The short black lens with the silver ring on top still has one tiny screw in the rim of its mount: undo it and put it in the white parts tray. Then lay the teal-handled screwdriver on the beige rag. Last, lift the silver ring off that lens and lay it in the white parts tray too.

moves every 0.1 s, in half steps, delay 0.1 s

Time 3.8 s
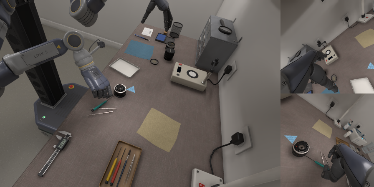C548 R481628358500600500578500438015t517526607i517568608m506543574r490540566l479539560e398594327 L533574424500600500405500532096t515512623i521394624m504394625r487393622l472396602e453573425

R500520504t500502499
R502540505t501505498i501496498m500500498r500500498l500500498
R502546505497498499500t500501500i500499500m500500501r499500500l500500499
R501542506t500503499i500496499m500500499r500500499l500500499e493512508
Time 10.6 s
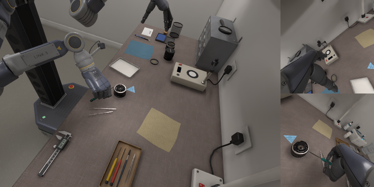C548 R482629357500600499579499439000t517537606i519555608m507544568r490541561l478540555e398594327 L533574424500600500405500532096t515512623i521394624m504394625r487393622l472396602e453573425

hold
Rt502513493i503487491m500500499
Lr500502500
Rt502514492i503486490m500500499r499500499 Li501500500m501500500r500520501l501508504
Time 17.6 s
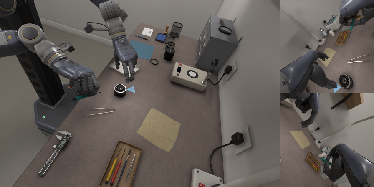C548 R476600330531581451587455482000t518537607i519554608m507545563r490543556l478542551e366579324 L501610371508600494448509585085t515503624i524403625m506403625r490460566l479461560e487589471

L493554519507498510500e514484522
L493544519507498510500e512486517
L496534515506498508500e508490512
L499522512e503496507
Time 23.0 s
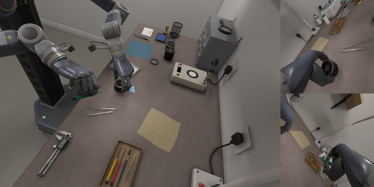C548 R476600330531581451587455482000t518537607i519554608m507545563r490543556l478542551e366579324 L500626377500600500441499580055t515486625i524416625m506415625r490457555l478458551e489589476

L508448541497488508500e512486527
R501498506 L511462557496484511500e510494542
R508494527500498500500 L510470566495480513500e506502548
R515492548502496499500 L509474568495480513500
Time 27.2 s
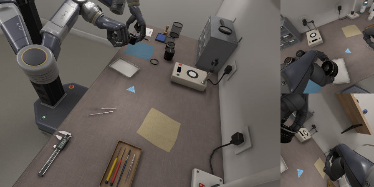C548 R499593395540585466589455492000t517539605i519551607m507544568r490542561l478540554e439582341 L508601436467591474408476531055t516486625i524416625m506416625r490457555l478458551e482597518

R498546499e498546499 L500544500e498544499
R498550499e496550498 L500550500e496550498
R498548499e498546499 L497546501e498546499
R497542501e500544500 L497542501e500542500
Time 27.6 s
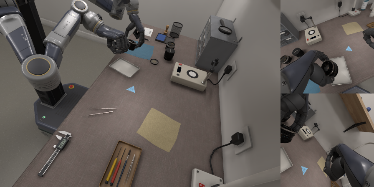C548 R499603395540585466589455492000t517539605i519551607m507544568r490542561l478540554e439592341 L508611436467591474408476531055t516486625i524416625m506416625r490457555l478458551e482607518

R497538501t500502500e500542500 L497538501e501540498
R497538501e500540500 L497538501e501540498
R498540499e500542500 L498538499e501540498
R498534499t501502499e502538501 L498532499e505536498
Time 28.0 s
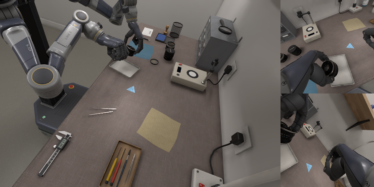C548 R499612395540585466589455492000t517540606i519551607m507544568r490542561l478540554e439601341 L508621437467591474408476531055t516486625i524416625m506416625r490457555l478458551e481616518

R498520499e504526500 L497518501e508524498
R497504501
hold
hold
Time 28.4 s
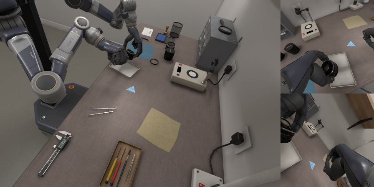C548 R499616395540585466589455492000t518540606i519551607m507544568r490542561l478540554e439605341 L508624437467591474408476531055t516486625i524416625m506416625r490457555l478458551e483619518

L498500499
hold
R495500488499500502500t500501500i500499500l501500501
R489500465498502504500t500495502i499506501m499500502r500500502l501500502
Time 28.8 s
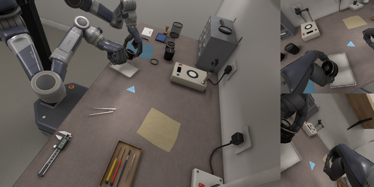C548 R499616395540585466589455492000t518540606i519551607m507544568r490542561l478540554e438605340 L508624436467591474408476531055t516486625i524416625m506416625r490457555l478458551e483619518

R480502439496502507500t499489501i498514501l500500503
R475504419494502508500t500487500i498516500m500500502r500500502e426498447
R474502409494502508500t500490500m500500502r500500502l500500502e414494445
R473502406493502510500t500495500m500500502r500500502e407494448
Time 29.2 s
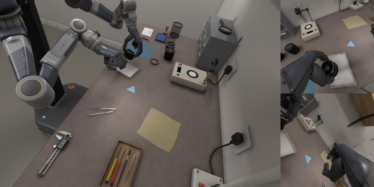C548 R495617380535586462591460492012t517528607i517566608m506544570r490542563l478540557e424604329 L508624436467591474408476531055t516486625i524416625m506416625r490457555l478458551e482619518

R473502406493502512500m500500504e405496456
R472502408494502511500i500499500r500499501l500499501e404496467 Lt502459487
R472502408493502510500i500499500r500499501e407496475
R473502406493502510500t500501500l501499501e409496483
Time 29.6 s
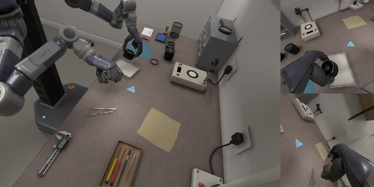C548 R489618359527586457594467493016t517525607i517568608m506544574r490541565l478540559e403603321 L508624436467591474408476531055t515486625i524416625m506415625r490457555l478458551e482619518

R475504407493502510500r500499501e415492489
R474504409493502510500e421490494
R472502408494502511500e428490500
R473502406494502511500e437486503
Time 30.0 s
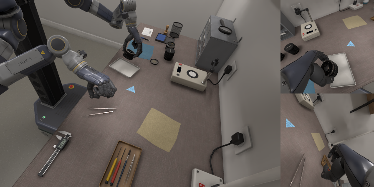C548 R484618338520586452596474493015t517526607i517568608m506544574r490540566l479539560e384601320 L508624436467591474408476531055t514486625i524416625m506415625r490457555l478458551e482619518

R475504407493502510500e444486504
R474502409493502510500e450486505
R474502409493502510500e459486505
R472502408493502510500e463486505
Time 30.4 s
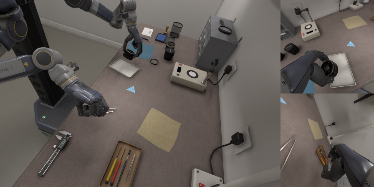C548 R478619317512584448598481493015t517526607i517568608m506544574r490540566l479539560e373598321 L508624436467591474408476531055t514486625i524416625m506415625r490457555l478458551e482619518

R472502408493502510500e470484505
R474502409493502510500e480482503
R474504409493502510500
R472504408493502510500
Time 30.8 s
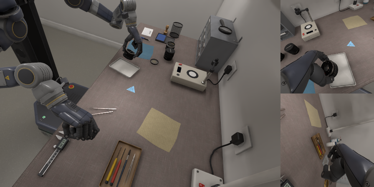C548 R472620296505582443599489492015t517526607i517568608m506544574r490540566l479539560e367595322 L508624436467591474408476531055t514486625i524416625m506415625r490457555l478458551e482619518

R474504409493502510500
R474502409493502510500e502480496
R474502409493502510500
R474506409494502508500
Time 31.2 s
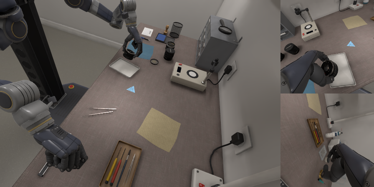C548 R467621275498579439600496491015t517526607i517568608m506544574r490540566l479539560e366592321 L508624436467591474408476531055t514486625i524416625m506415625r490457555l478458551e482619518

R476512410494502506500
R477518411e519502494
R479524412497500501500e524504493
R479528412
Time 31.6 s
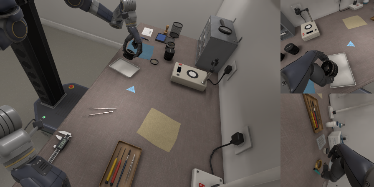C548 R462625254494577437600500490015t517526607i517568608m506544574r490540566l479539560e370592320 L508624436467591474408476531055t514486625i524416625m506415625r490457555l478458551e482619518

R480530414 Lt505459487
R480528414
R482524424
R485520440
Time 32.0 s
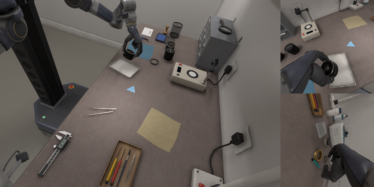C548 R458632234494577437600500490015t517526607i517568608m506544574r490540566l479539560e379596319 L508624436467591474408476531055t516486625i524416625m506416625r490457555l478458551e482619518

R488514455
R490508468
R493504478
R496500491
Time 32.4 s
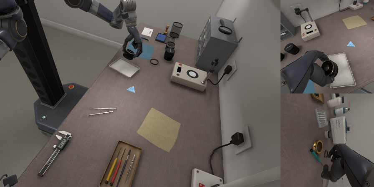C548 R456635225494577436600500490015t517526607i517568608m506544574r490540566l479539560e386597319 L508624436467591474408476531055t516486625i524416625m506416625r490457555l478458551e482619518

hold
hold
hold
hold
R505512496497498501500t500501499i500499499
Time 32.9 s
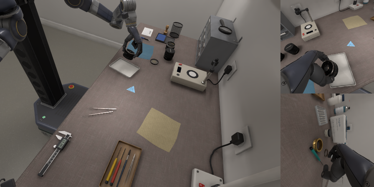C548 R456636224494577436600500490015t517526607i517568608m506544574r490540566l479539560e386597319 L508624436467591474408476531055t516486625i524416625m506416625r490457555l478458551e482619518

R511528488495496502500t500504498i501496498m500500498r500500499l500500499
R510532490495498502500t500501499i500498499m500499500r500501500l500501500
R505528496t500504499i500496499m500500498r500501498l500500499
R500522500498500499500t500498501i500501501m500500501r500500501l500500501
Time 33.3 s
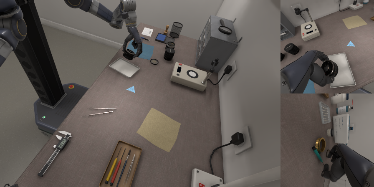C548 R457642221494575434600501492011t517528605i518565606m506543574r490540566l479539559e392600319 L508624436467591474408476531055t516486625i524416625m506416625r490457555l478458551e482619518

R499518502t500501500i500498500m499500500r500499500l500500499
R499514502t500498501i500502501m500500501r500500501l500500501
R501510503i500501501m500500501
hold
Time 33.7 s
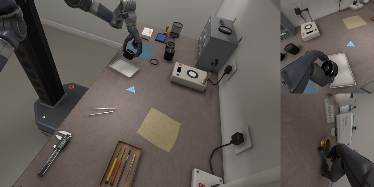C548 R458646221494575434600500492011t517528606i518565607m506543574r490540566l478539559e393602320 L508624436467591474408476531055t516486625i524416625m506416625r490457555l478458551e482619518

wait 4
Ri499501500
R499500502t500504500i500496500
Rt500505500
Ri501495500
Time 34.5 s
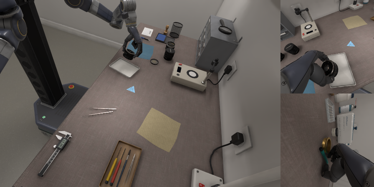C548 R458646221495575434600500492009t517529606i518564608m506543574r490540566l478539560e394602320 L508624436467591474408476531055t516486625i524416625m506416625r490457555l478458551e482619518

R496502503i501495500
Rt500502500
Ri500495500
Rt500502500i500495500
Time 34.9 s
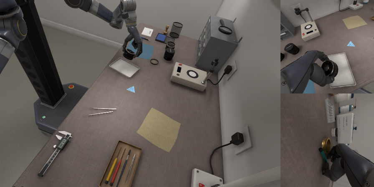C548 R458646221495575434600500492003t517533606i518560608m506543574r490540566l478539560e393602320 L508624436467591474408476531055t516486625i524416625m506416625r490457555l478458551e482619518

Rt500503500 Lt502459487
Ri500495500
Rt500503500
R495502502t501498500i500499500
